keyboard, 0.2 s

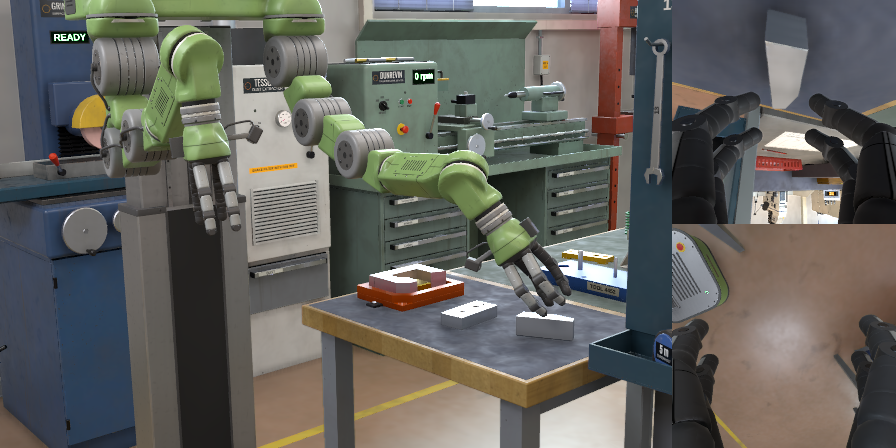R -192 244 1328, 10 99 -4, 26 -7 -96, 126, tips 18 -74 147, 18 74 147, -18 74 147, -18 -74 147. L 352 408 1406, 56 79 -25, 40 0 91, 42, tips 18 29 147, 18 -29 147, -18 -29 147, -18 29 147. Base. Camera 476, -1 19 98, 100 3 0

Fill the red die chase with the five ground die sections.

L> a1 f6
